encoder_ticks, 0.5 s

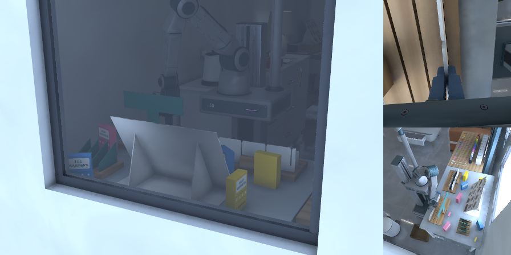R joints 20 44 -24 138 88 17 -35, 294 -218 854, 0 0 -100, -100 2 0, 4. Torso joints 612. Base. Camera 2128 885 1507, -84 -45 -29, -47 88 -1
2279,2547,1771,3622,3050,2237,1645,4,612,0,0,2048

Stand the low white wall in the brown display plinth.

1938,2335,1485,3665,2552,2353,2199,0,611,0,0,2048
